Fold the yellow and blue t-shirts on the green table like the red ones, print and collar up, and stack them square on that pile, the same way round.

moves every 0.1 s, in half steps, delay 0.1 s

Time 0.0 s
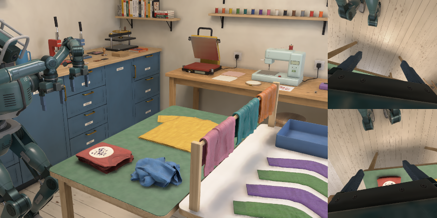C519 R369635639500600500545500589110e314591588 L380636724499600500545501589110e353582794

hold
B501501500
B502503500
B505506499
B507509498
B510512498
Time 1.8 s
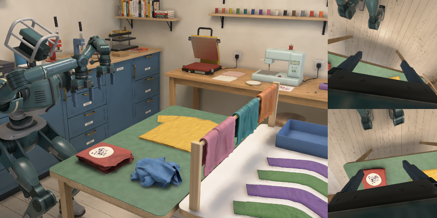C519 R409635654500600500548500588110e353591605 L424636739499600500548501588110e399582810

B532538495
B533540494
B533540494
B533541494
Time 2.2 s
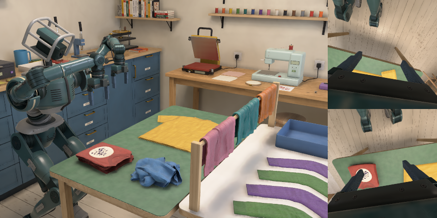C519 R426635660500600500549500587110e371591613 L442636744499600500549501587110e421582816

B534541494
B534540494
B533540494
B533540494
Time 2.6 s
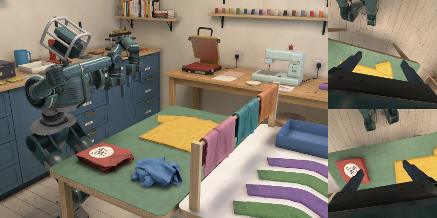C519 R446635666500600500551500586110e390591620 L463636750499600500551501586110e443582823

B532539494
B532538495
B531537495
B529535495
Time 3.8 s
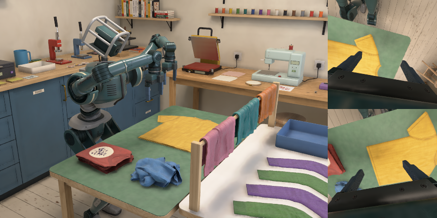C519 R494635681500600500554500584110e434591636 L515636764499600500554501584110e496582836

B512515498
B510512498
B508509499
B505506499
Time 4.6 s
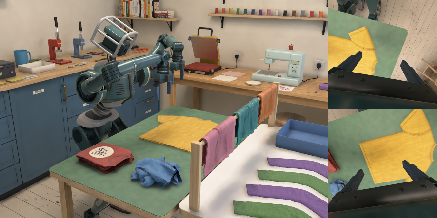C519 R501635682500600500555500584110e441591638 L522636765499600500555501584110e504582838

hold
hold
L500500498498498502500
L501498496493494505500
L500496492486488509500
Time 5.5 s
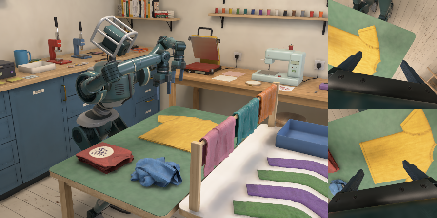C519 R501635682500600500555500584110e441591638 L523634762490598481539521590110e503588843

L511474468456460533500e501554533
L516466465452456540500e503562531
L525456463448456548500e506572530
L533448462444456555500e509580525
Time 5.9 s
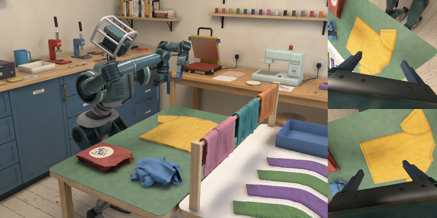C519 R501635682500600500555500584110e441591638 L526628755476581446502556583110e504601850

L543440463441456562500e515586516
L555432465439458572500e518596510
L567428468439462580500e523598497
Re500500500 L578424471439466589500e530598484
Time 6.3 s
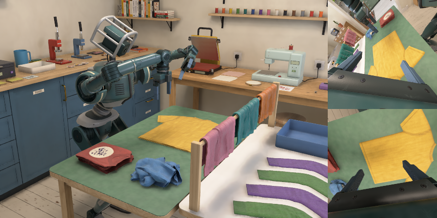C519 R501635682500600500555500584110e441591638 L536615748471535411448572546110e508620852

L595422470437470598500e535598471
L608420465433478604500e543594454
L620436458438486611500e549582439
L626454442445494617500e557572419
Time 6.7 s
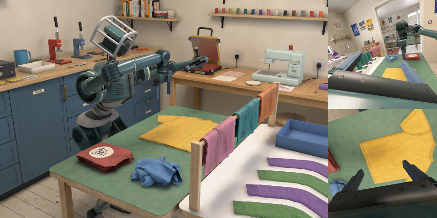C519 R501635682500600500555500584110e441591638 L556599741486474404404527507110e517640843

L623478419454504621500e558558407
L609502391464512621500e558540396
L589524360476520624500e557522386
L561544338489526623500e551504382
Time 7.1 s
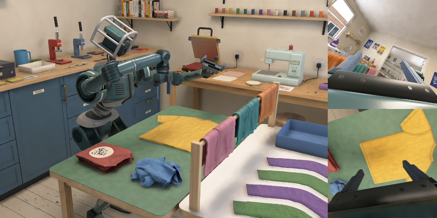C519 R501635682500600500555500584110e441591638 L581596722519448417418445515110e529648822

L537564328501526621500
L523584343512522620500
L520600375519512617500
L522614411521502616500e516464438
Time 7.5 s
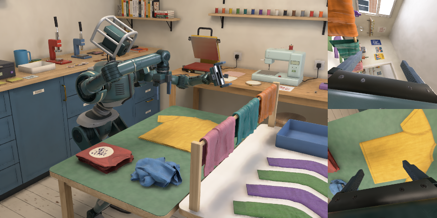C519 R501635682500600500555500584110e441591638 L588610687539477411493403523110e537643800

L519620443522492612500e513460452
L513616470523482606500e508460463
L505610487525476600500e506460462
L496598501525472590500e504462466
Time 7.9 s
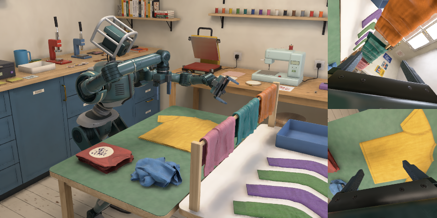C519 R501635682500600500555500584110e441591638 L591634676545526414565425511110e539635790

L487588511525468580500e503460470
L481574518523466571500e502460472
Re500504500 L480558524523466561500e500466473
L479546528523466554500e499470477
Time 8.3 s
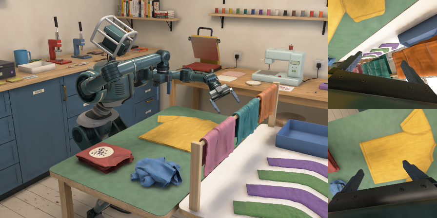C519 R501635682500600500555500584110e441591638 L588652679537563432592468521110e540628784

Re498500500 L479536530520468546500e499470479
L479528528518472537500e497474485
L482520525516474528500e497480485
L485512521513480523500e500482484
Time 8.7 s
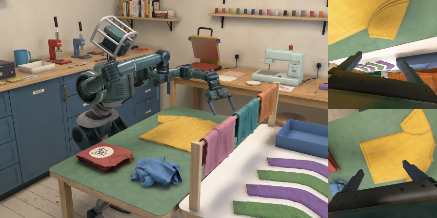C519 R501635682500600500555500584110e441591638 L584659685528582450592493539110e539622781

L488508516511484517500e499486487
L491504512508490512500e497488493
L494504507505494507500e499496496
hold
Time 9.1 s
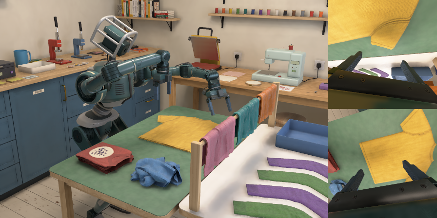C519 R501635682500600500555500584110e441591638 L581661688523588459587500549110e539620779

hold
hold
hold
R512506482498500498460 L503504497500500498460
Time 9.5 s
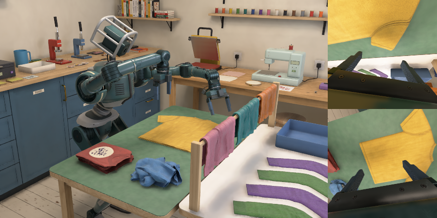C519 R501635682500600500555500584110e441591638 L581660688523588459587500549110e539620779

R524512465497500497460 L505510495500502498460
R536518449497500495460 L506516493498502500460
R541524444497500495460 L506518491498502500460
R545530436495500493460 L508518492498502500460
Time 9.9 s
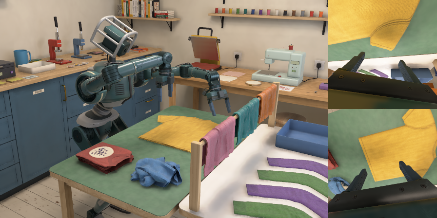C519 R507637675502600499555500584082e442594637 L582663687523588458588500548087e539622778

R546536433495498493464 L509518490498502500460
R548542431494498490500 L509520490498502498500
R549548429494500490500 L509524488498502498500
R549552429494500490500 L511524488496502499500
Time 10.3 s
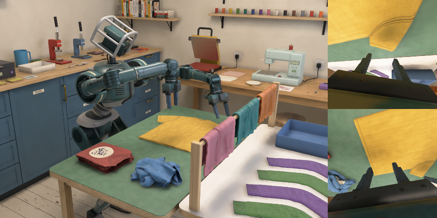C519 R518647659509599495554500584042e443600635 L584668684523587457588500547047e539624776

R548554431494500490500e511528496 L511522488496504499500
R546556434494500490500e513526499 L511522488
R543556438494498490500 L509522488498502498500
R540562443494498492500 L509522488498502498500
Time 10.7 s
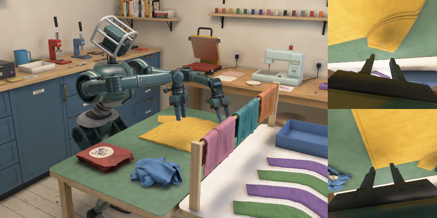C519 R527657646514599491554500584042e446607634 L586672682523586455589500545043e538627773

R534564448495500493500 L509522490498502500500
R531562454495500493500 L509518490498502500500
R526560459495500493500 L506516491
R522554468495500493500 L506514491498502500500
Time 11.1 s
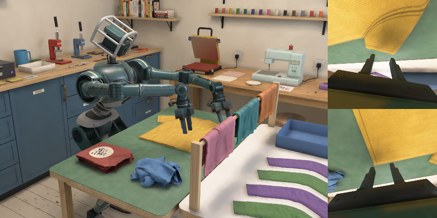C519 R534670636519597488553500585042e449614635 L588676680523585453590500544043e537630770

R518544475 L505512495498502500500
R509524486498500498500 L503506497
R503508495 L500502498
L500500500
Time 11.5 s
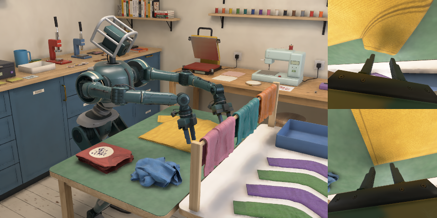C519 R537678631521597486553500585042e450618635 L589678679522585452590500543043e537631769

hold
hold
R504504501 L503504497
R506510501 L504508491
R508518502 L505514487
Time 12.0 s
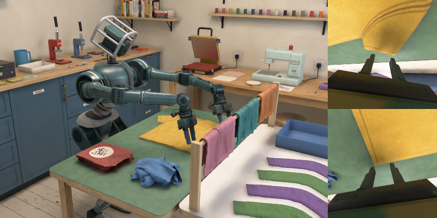C519 R537679631522597486554500584042e450618636 L589678678523585452590500543043e537631768

R506520499 L507518487
R506522499 L505520489
R504524499 L504522493
R502522500 L503520497
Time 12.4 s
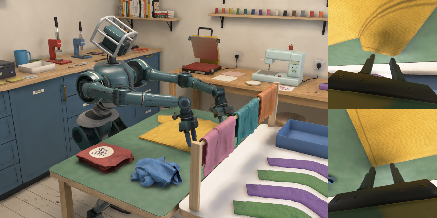C519 R539683631521597486554500584042e452621637 L590682676522585452590500543043e535633764

R500520500 L500520498
R500518500 L500518500
R500516500 L500516500
L500510500
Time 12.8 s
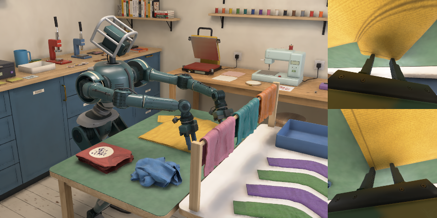C519 R539688631522597486553500585042e452623637 L590687675522585452590500543043e535635763

hold
hold
hold
R500502500500500500490 L500502502500500500490
R500502500500500500490 L500502500500500500490
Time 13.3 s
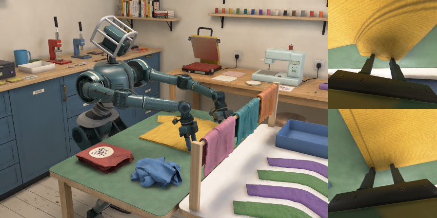C519 R539688631522597486553500585042e452623637 L590687675523585452590500543042e535635763

R500500500500500500490 L502502500500500500490
R500500498500500500490 L502502500500500500490
R500500498500502500490 L500502500500500500490
R500502500500502500490 L500502500502500500490
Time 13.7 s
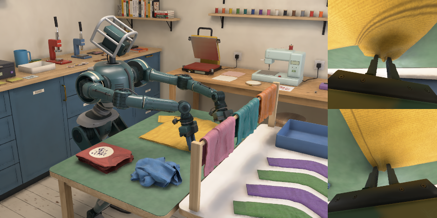C519 R539688631522597486554500584019e452623637 L590687675523585452590500543019e535635764

R500502500500500500491 L500502500502500500491
R500500500500500500494 L500502500500500500494
R500500500500500500495
hold
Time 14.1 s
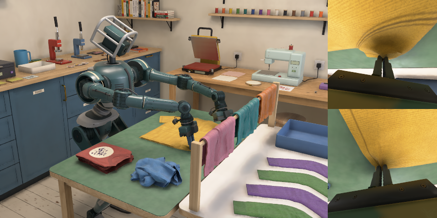C519 R539688631522597486554500584004e452623637 L590687675523585452590500543005e535635763

hold
hold
R500500500500500500490
hold
hold
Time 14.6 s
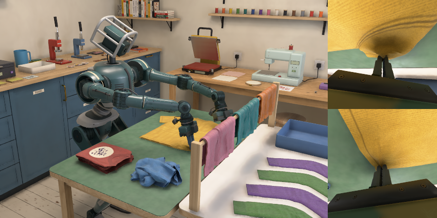C519 R539688631522597486554500584003e452623637 L590687675523585452590500543005e535635763

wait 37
R500498500498500498500 L500492500500496500500
R500492500 L500482502500492500500
R498488500497498495500 L499472504498488498500e509476514
R498486502497498495500 L495468503498486498500
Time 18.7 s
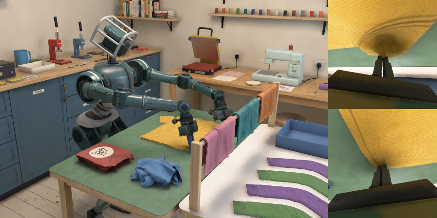C519 R539686631524596485554500584003e451622636 L590684676526584453588500548005e536633765

R496486501497500495500 L493466505498486500500
R495484503497500495500 L492464506496486499500
R495484505495500493500 L488462509496484499500
R492482506495500493500 L483460513498482498500
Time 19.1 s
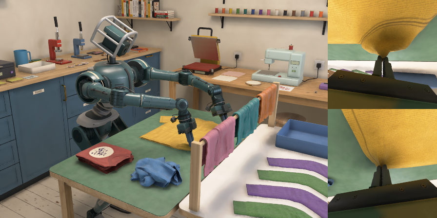C519 R538683632528594482553500585003e448620633 L588676677531583454582500557005e537628770

R490482506495500493500 L476460515498480498500
R488482508495498493500 L473460520496480499500
R486482509495498493500 L468462524496478499500
R483482511495500493500 L464464525498478498500
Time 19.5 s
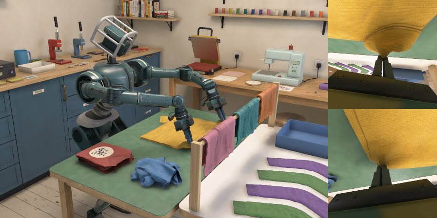C519 R535679634533592479553500585003e444617630 L583668681539582458573500569005e539623776

R483484511495500493500 L459468528498478498500
R481486512495500493500e476482488 L456472531496478499500e503474531
R478490516496498491500e476480488 L453478535496476499500
R478490516494498490500e474484488 L449482536498476498500
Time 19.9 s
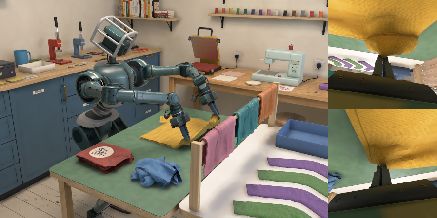C519 R531676636539589476552500585003e439613628 L574662688547580464560500580005e539618783

R478492514494500492500e476494488 L449488536498476498495
R478494514495500493500e478496489 L449494536498476498500
R478498516495500493500 L449502536498476498500
R478502514494498490500 L449506534498478498500
